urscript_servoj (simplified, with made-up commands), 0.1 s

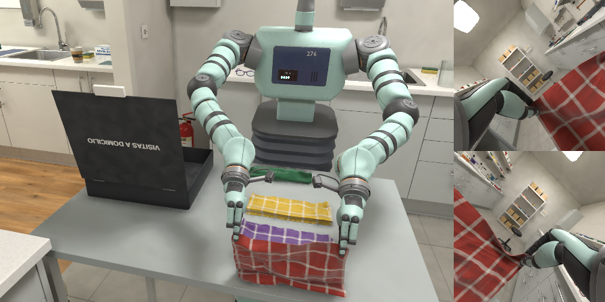R joints 75 27 -79 52 22 -40 100, 738 -102 128, 48 7 -87, 87 0 49, 0, tips 12 35 105, 14 47 106, 6 37 54. L joints 66 25 -57 52 18 -41 81, 740 114 129, 48 -7 -87, -87 0 -49, 0, tips 13 -33 105, 14 -45 106, 6 -37 54. Torso joints 312. Base. Camera 1309 -9 598, -89 -18 -43, -20 98 1
right: servoj([1.3068, 0.4675, -1.3856, 0.9004, 0.3866, -0.6951, 1.7394])
right: rq_move(255)
right: set_thumb([0.012, 0.035, 0.105])
right: set_index([0.014, 0.047, 0.106])
right: set_middle([0.006, 0.037, 0.054])
left: servoj([1.1486, 0.4288, -0.9966, 0.9055, 0.3078, -0.7127, 1.4152])
left: rq_move(255)
left: set_thumb([0.013, -0.033, 0.105])
left: set_index([0.014, -0.045, 0.106])
left: set_middle([0.006, -0.037, 0.054])
set_torso([0.312])
set_base([0.000, 0.000, 0.0000])

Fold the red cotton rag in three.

right: servoj([1.3058, 0.3934, -1.3936, 0.7453, 0.3437, -0.5947, 1.7233])
right: set_thumb([0.013, 0.045, 0.102])
right: set_index([0.015, 0.035, 0.102])
left: servoj([1.1753, 0.3664, -1.0116, 0.7503, 0.2586, -0.6034, 1.4025])
left: set_thumb([0.013, -0.042, 0.103])
left: set_index([0.016, -0.034, 0.102])
left: set_middle([0.006, -0.037, 0.055])
